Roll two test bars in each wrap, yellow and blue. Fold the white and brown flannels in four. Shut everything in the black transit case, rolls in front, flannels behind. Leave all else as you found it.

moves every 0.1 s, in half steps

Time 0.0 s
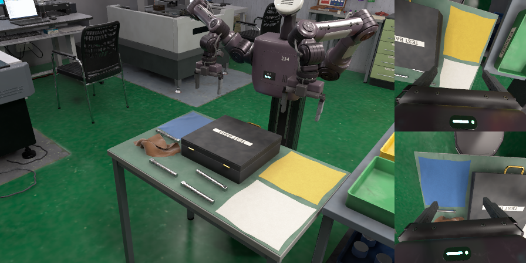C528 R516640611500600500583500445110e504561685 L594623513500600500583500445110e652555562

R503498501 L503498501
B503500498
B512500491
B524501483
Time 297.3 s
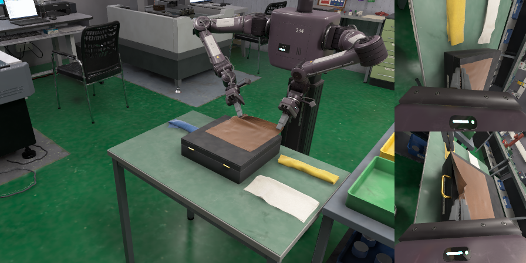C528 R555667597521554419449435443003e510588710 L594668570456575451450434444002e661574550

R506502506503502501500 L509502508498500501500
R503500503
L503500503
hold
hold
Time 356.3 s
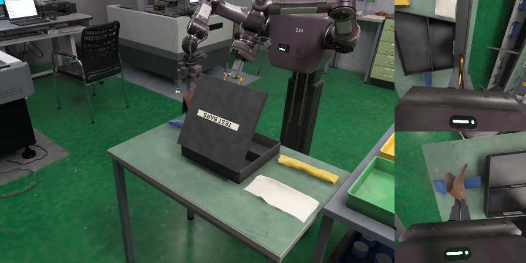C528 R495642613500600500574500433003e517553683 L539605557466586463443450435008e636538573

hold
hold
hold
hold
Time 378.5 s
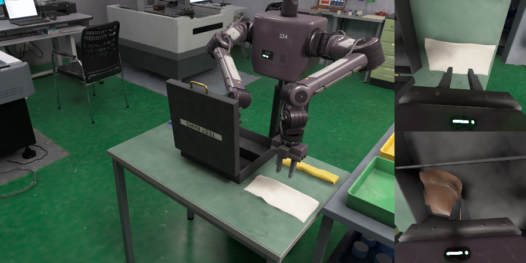C528 R523688549477596516575528440003e527585602 L582668489500600500574500433037e643569521

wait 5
R499496504500500500510
R501496504500500500512
R503498503499500498500
R505498503497500497514
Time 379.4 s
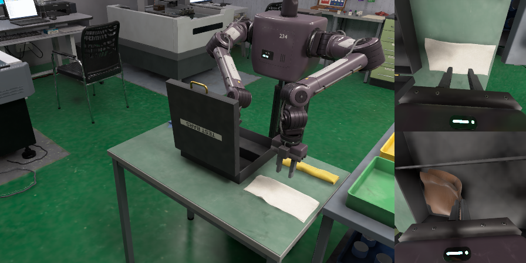C528 R524688549478596515575527440010e527585602 L582668489500600500574500433037e643569521

R507498502497500497500
R508498499497500497500
R512500498496500495500
R514500498494500494500
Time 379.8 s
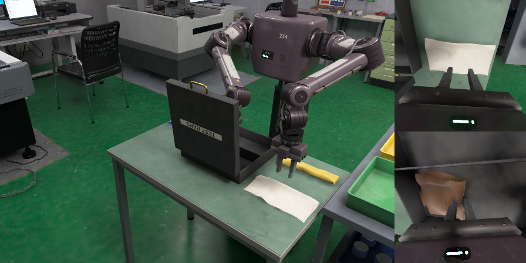C528 R526688548481597512576522439017e525584603 L582668489500600500574500433037e643569521

R516500499494500494500
R516498497494500494500
R516498497494500494500
R516500497494500494500
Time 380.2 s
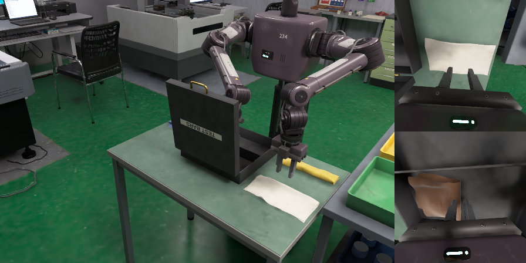C528 R529688546486599508577516438017e522584604 L582668489500600500574500433037e643569521

R518500496494500494500
R518498496494500494500e492514502
R517498494494500494500
R517498494494500494500
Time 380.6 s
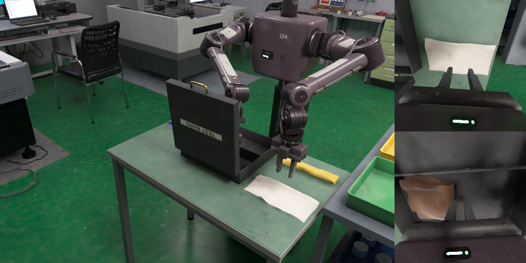C528 R533688544491600503578509437017e520586606 L582668489500600500574500433037e643569521

R515498495494500494500
R510496497496500495500
R504492501497500497500
R503484501497500497500
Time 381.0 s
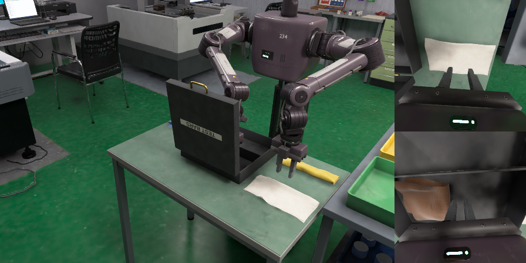C528 R535687543494600500578505437017e518585607 L582668489500600500574500433037e643569521

R501476504499500496500
R499470504499500496500
R499468504499500496500
R499468503
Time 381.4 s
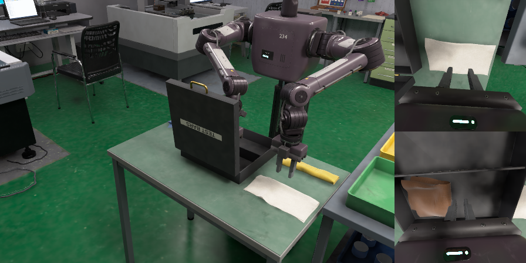C528 R535681543497600499578502437017e515582608 L582668489500600500574500433037e643569521

R496470506501500497500
R491470511
R485470518499500498500
R478470524499500498496
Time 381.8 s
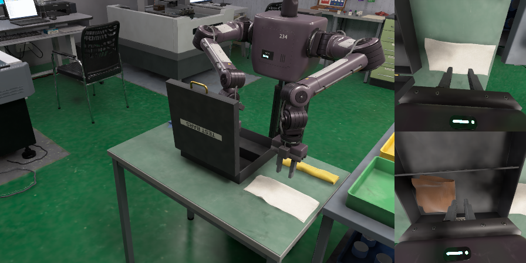C528 R532675546498600500578501437017e512579611 L582668489500600500574500433037e643569521

R473470528e479476519
R475472527501500497494
R474474525
R476478524
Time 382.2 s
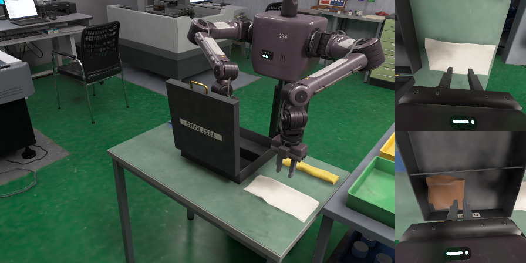C528 R527669551499600500578501437011e506574616 L582668489500600500574500433037e643569521

R483484518
R490490514499500498500
R494494508
hold
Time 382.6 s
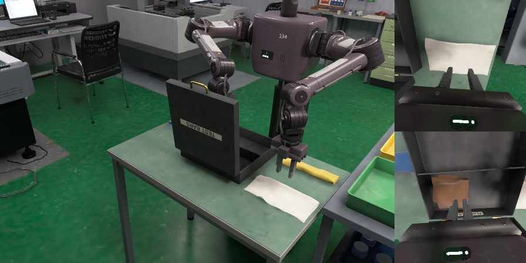C528 R524667553500600500578500437011e503573620 L582668489500600500574500433037e643569521

R501498502
hold
R499500504500500500503
R490508516
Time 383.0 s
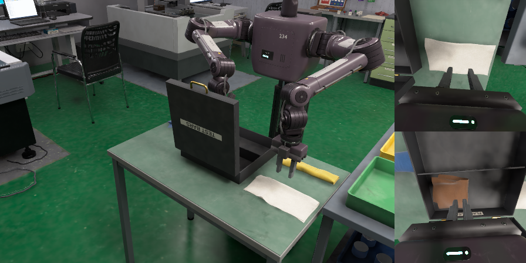C528 R524667553500600500578500437011e503573620 L582668489500600500574500433037e643569521

R479520528500500500497
R474528536
R472530538
R474532538
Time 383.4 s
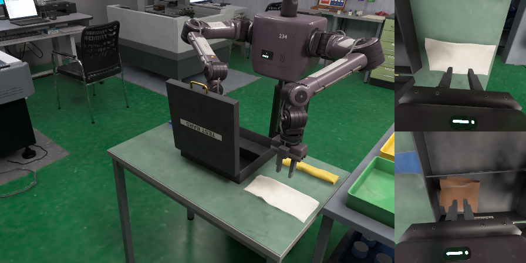C528 R519674560500600500578500437011e499576625 L582668489500600500574500433037e643569521

R478534535
R482534529
R488530523e492508509
R492528515
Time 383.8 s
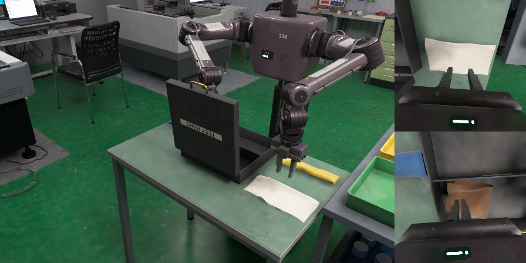C528 R515681566500600500578500437005e495578629 L582668489500600500574500433037e643569521

R497528509
R499528509500500500504
R500526506498500501504
R500522506498500501504
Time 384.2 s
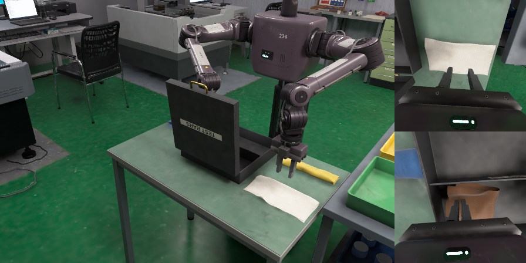C528 R515687567500600500578500437005e495582629 L582668489500600500574500433037e643569521

R502516506500500500504
R501510504
R502508506
R502506506
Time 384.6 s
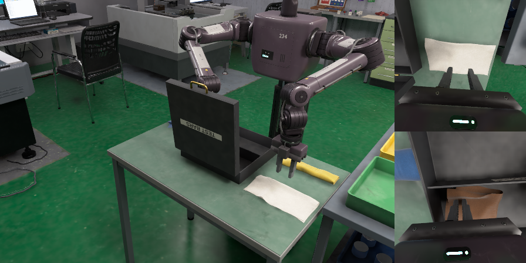C528 R515690567500600500578500437008e495584629 L582668489500600500574500433037e643569521

R504502505
R504500507500500500503
R507500508500500500503
R508500512500500500496
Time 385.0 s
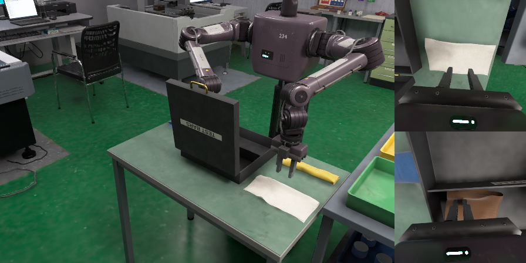C528 R516690568500600500578500437011e495584629 L582668489500600500574500433037e643569521

R511498513
R511498513500500500496
R511498513
R510498511
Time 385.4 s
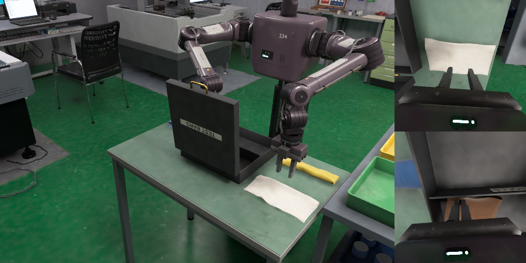C528 R518690571500600500578500437005e495584630 L582668489500600500574500433037e643569521

R510498511500500500497
R507500508
R504500507
R504496505500500500508
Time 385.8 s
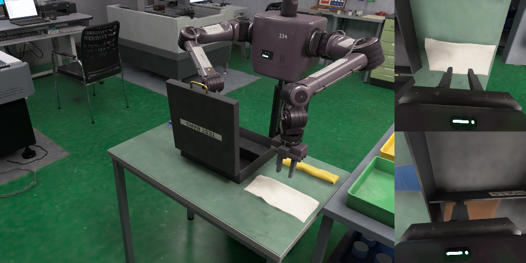C528 R520690572500600500578500437000e494584631 L582668489500600500574500433037e643569521

R503490501
R500484500
R500480500
R500478500e500484500 Le494502500
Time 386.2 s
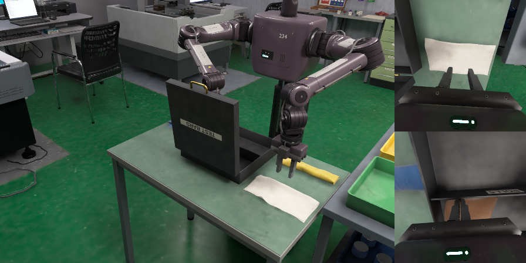C528 R520687571500600500578500437003e494583631 L582668489500600500574500433037e643569521

R500476500e499484498
R498470494e499486498
R495464491e501484497
R493456485e506478492
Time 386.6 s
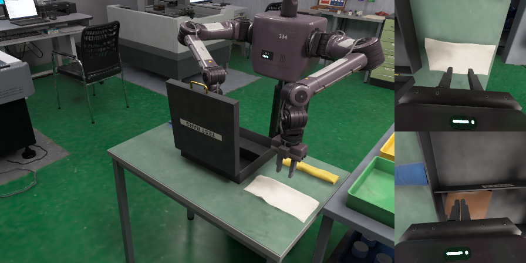C528 R519680569500600500578500437003e494579631 L582668489500600500574500433037e643569521

R491452480e506478492
R491452478e509476489
R491458480
R493466483
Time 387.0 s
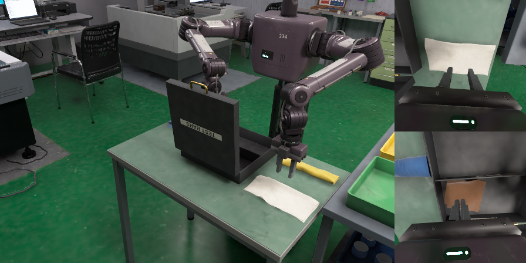C528 R517670564500600500578500437003e496574630 L582668489500600500574500433037e643569521

R495478491
R497488497
hold
hold
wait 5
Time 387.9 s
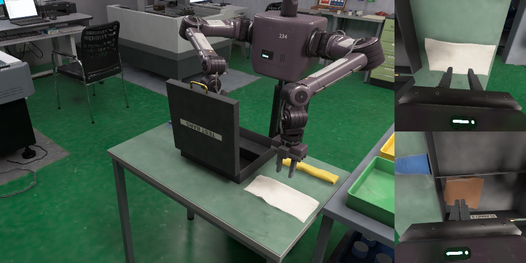C528 R517668563500600500578501437003e496572629 L582668489500600500574500433037e643569521

R497498509498496501505 L501504504
R492496515498492501506 L501512504
R488492521500488500500 L499514503
R485490524500486500509 L499516503
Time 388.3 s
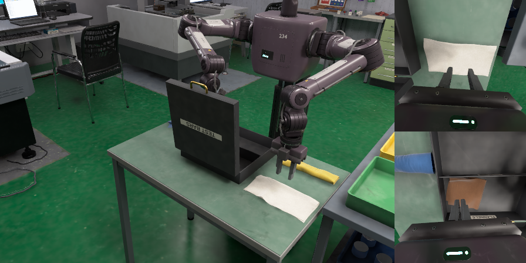C528 R515668565499600500581500442008e495572631 L582671489500600500574500433037e643570521

R483492526500484500500 L499518504
R483492526500482500503 L499518504500498500503
R484494528500480500500 L499518503
R485496530500480500504 L501520504
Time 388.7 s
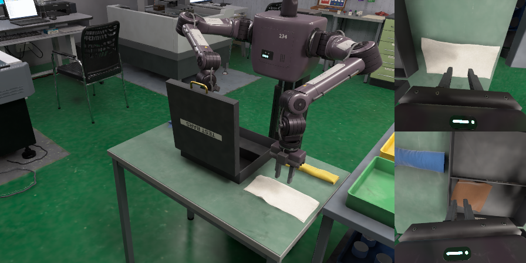C528 R512666571499600500588500453015e492570637 L582675489500600501575500433037e641572521

R485498530500480500500e492488521 L501522504
R483498533500478500504 L501520502
R484498535500474500500 L501520502
R485498538500472500504 L499520503
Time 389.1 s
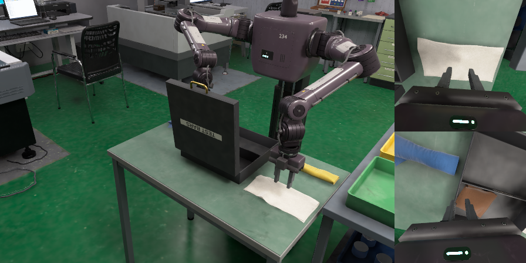C528 R509666576499600500594500467023e490568643 L582680489500600501575500433040e640575520

R484498541500470500500 L499520504
R484500543500468500504 L501518504
R484500543500466500500 L501514502
R484500543500466500505 L501514502
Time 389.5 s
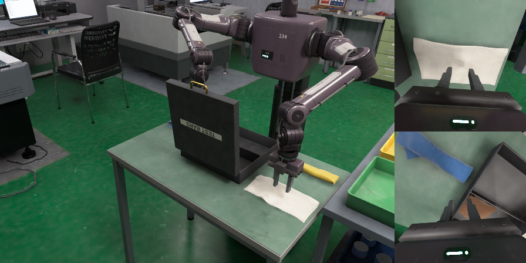C528 R505666586500600499600500494031e487566652 L582685489500600500575500434040e639577520

R485500545502466499500 L501514502
R485500545502464499504e496490533 L501512502
R485500545500464500500e498490532 L501512502
R486500542500466500504 L501512504
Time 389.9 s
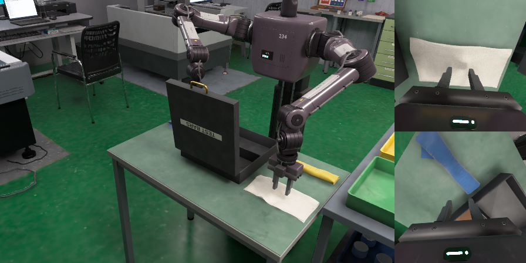C528 R501666596500600500598500521040e486565661 L582688489500600501575500434040e638579520

R486500540500468500500 L501512504
R486502540500468500503 L501510502
R487502538500470500500 L501510502
R488502535500472500503 L503508501
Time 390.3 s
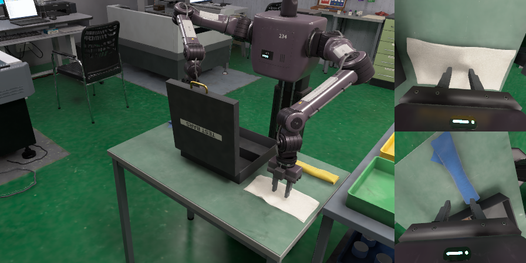C528 R498667604500600500590500544047e485565670 L582691489500600500575500433040e637581520

R488500529500474500500 L503508501
R490500526500476500503 L502506499
R492502526501480502500 L501504502
R491506524501480502503e498516520 L501504502
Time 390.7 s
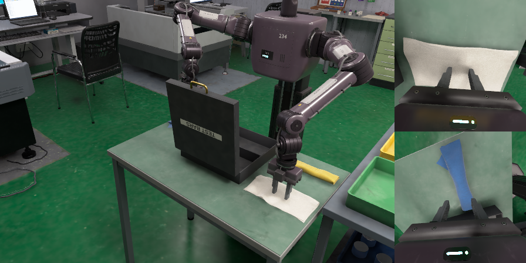C528 R495667610500600500580500559053e485565676 L582692489500600500575500434040e637582520

R490508522500480500500 L501504502
R492510520500482500500 L501504502
R493510519500484500500 L501504502
R495510516500486500503e499516509
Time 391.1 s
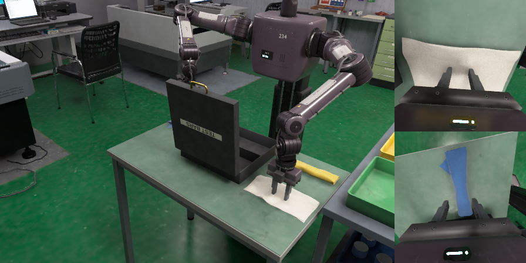C528 R493670614500600500571500570056e485568680 L582694489500600500575500433040e636583520

R495506512500490500500 L503502501
R496504508500494500500
R499502504
hold
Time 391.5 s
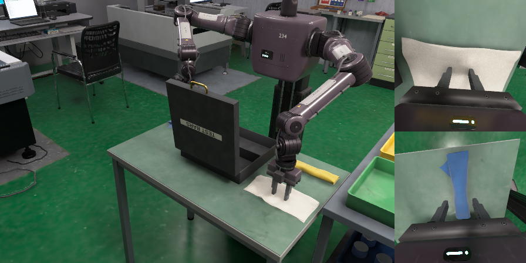C528 R492671616500600500567500574059e485570682 L582694489500600500575500434040e636583520

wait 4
R501496497
hold
R502498499
hold
hold
L503502501500500500495
hold
hold
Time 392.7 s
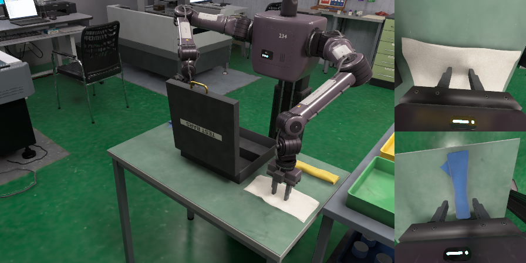C528 R492671615500600500567500574059e485570682 L582694489500600500575500433040e636583520

hold
hold
hold
L503502501500500500496
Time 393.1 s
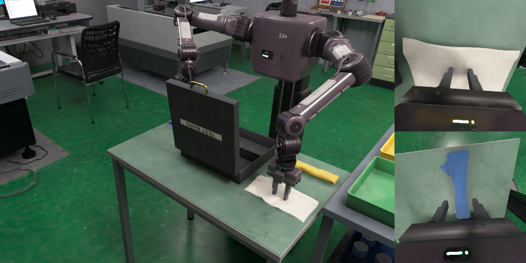C528 R492671615500600500567500574059e485570682 L582694489500600500575500433035e636583520

hold
hold
hold
L503502503500502500496
hold
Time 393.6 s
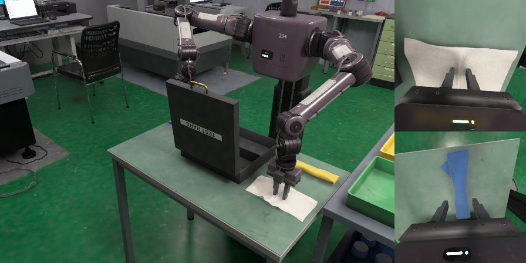C528 R492671615500600500567500574059e485570682 L582694489500600500574500433028e636583520

L503502501500500500500
hold
L503502503500500500496
hold
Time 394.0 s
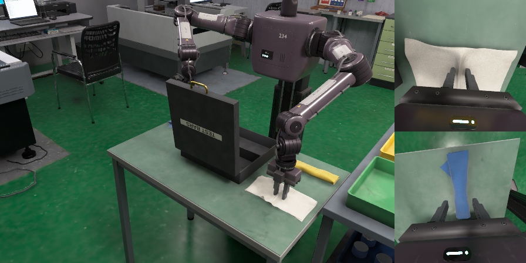C528 R492671615500600500567500574059e485570682 L582694489500600500574500433024e636583520

L503502501
hold
L503502501500500500495
hold
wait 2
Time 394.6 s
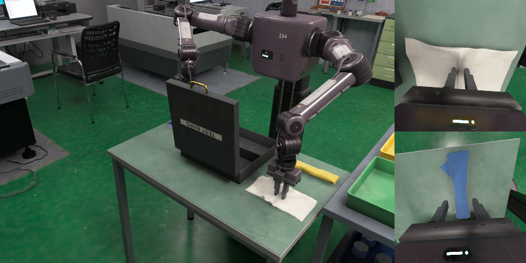C528 R492671615500600500567500574059e485570682 L582694489500600500574500433019e636583520

L503502501500500500496
hold
hold
hold
L503502503500500500496
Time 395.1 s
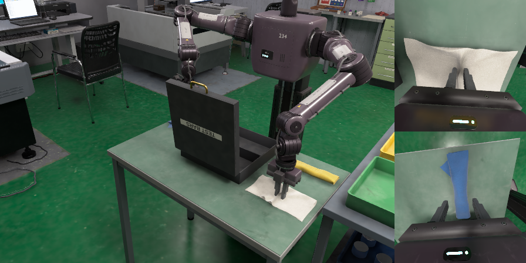C528 R492671615500600500567500574059e485570682 L582694489500600500574500433015e636583520

hold
hold
hold
L503502501500498500497
hold
